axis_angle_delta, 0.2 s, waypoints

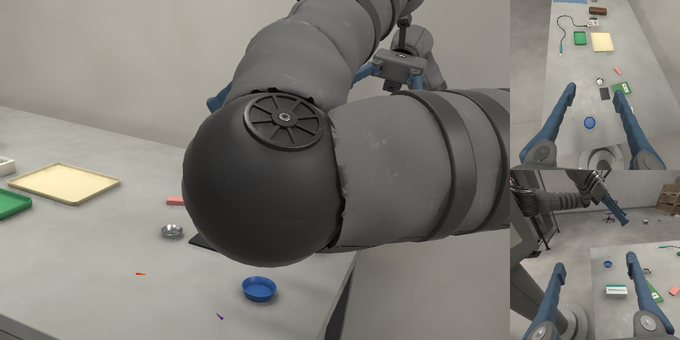R 424 -43 282, -18 94 -28, 97 22 11, 124. L 497 254 291, 71 1 -71, 0 -100 -1, 78. Camera 98 759 436, 55 -76 -35, -79 -61 9

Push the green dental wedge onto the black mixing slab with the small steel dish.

right position: 0.0 0.0 0.0; rotation: 0.86 0.04 -0.51 0.1
left position: 2.6 -1.8 -2.0; rotation: 0.05 -0.04 1.00 5.6; gripper: 7.8
